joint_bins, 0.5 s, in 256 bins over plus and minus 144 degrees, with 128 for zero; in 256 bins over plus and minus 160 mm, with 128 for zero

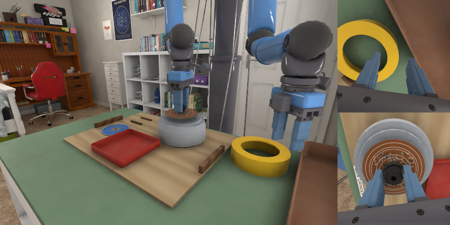R joints -42 19 77 0 -96 121, 430 103 124, 0 0 -100, 98 20 0, 35. L joints 31 7 88 0 -95 -69, 422 419 93, 0 0 -100, 62 79 0, 46. Torso joints 818. Base. Camera 905 463 295, -71 -63 -31, -65 76 -2

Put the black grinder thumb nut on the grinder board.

128 128 128 128 128 128 0 128 128 128 128 128 128 125 128 128 128 128
